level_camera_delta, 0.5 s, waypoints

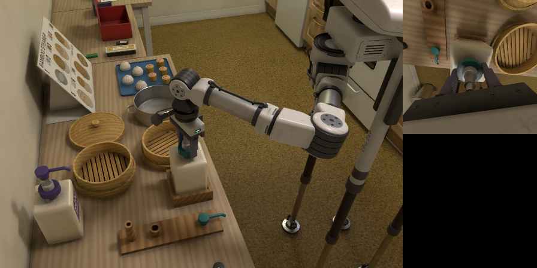R -43 752 776, 0 100 0, -57 0 82, 53. Base. Camera 1745, 0 67 74, 100 0 0

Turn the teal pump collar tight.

R499501500500584500495 B500500500
